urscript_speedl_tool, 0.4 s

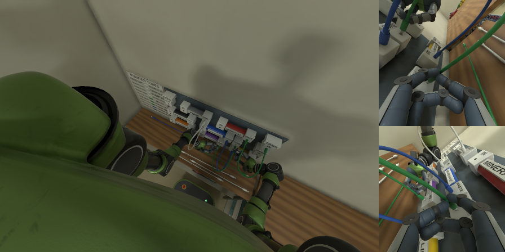R 295 803 261, -62 17 77, 30 -85 43, 0, tips 0 4 138, 12 17 146, -12 -21 98. L 199 915 319, 97 20 -16, -25 79 -55, 0, tips 0 -2 141, 12 -13 144, -12 20 99. Base. Camera 1795, 0 87 49, 100 0 0

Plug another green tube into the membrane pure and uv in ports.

speedl(in_tool([-0.020, 0.015, 0.008, 0.00, 0.00, 0.00]), a=5) # right
rq_move(255) # right
set_thumb([0.000, 0.000, 0.000]) # right
set_index([0.000, 0.000, 0.000]) # right
set_middle([0.000, 0.000, 0.000]) # right
speedl(in_tool([-0.018, -0.018, 0.003, 0.00, 0.00, 0.00]), a=5) # left
rq_move(255) # left
set_thumb([0.000, 0.000, 0.000]) # left
set_index([0.000, 0.000, 0.000]) # left
set_middle([0.000, 0.000, 0.000]) # left
set_base([0.000, 0.000, 0.000])
